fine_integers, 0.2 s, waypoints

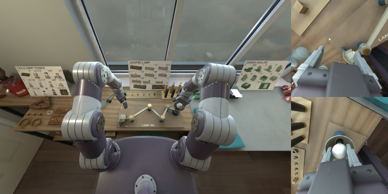R 416 -277 146, 0 0 -100, -85 -53 0, 43. L 438 188 150, 0 0 -100, -77 -64 0, 94. Base. Head 0 54. Camera 16 -1 823, 58 0 -81, 0 -100 0
41632,-27702,14590,27422,-15292,45,4349,43763,18753,15002,28416,-13397,-63,9400,0,0,0,-12,9476

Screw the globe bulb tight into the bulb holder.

41547,-27632,14506,22994,-21364,22,3778,43754,18753,15009,28409,-13394,-57,9400,1,9,2,-15,9471
